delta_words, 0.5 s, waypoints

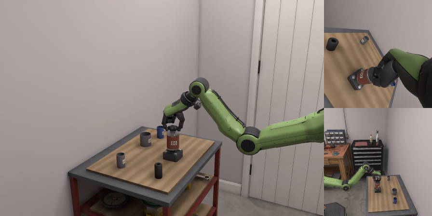R 41 497 1247, 3 97 25, -99 -1 13, 19, tips 14 23 124, 16 72 125, 6 43 70, -10 40 62. Base. Camera 647, 0 31 95, 100 1 0

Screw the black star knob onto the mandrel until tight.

R right 3 up 1 away 2 tipnear 32 cw 48 tipleft 21 close 15t501506499i501495499m500500498r500500498 B500500500
